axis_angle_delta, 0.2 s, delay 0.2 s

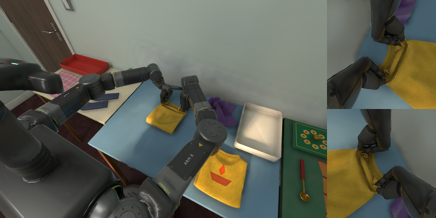R 625 -77 37, -28 -17 -95, 80 50 -33, 0, tips 15 37 125, 22 51 126, 3 52 126, -13 47 122, -28 50 109. L 624 59 37, -28 17 -95, -80 51 33, 0, tips 13 -37 125, 20 -50 125, 4 -51 125, -13 -47 122, -28 -50 109. Base. Camera 58 -317 725, 55 37 -74, 51 -86 -5

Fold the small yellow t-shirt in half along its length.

right position: 0.5 0.0 0.0; rotation: 0.46 -0.89 0.00 5.1; gripper: 1.9; thumb: 0.0 -0.6 -0.1; index: 0.0 1.3 0.0; middle: 0.1 1.1 -0.1; ring: 0.0 1.4 0.0; little: 0.0 1.5 0.0
left position: 0.5 0.1 0.0; rotation: -0.56 -0.83 0.01 4.6; gripper: 1.9; thumb: 0.1 0.6 -0.1; index: 0.1 -1.4 0.0; middle: 0.0 -1.2 0.0; ring: 0.0 -1.5 0.0; little: 0.0 -1.4 0.0
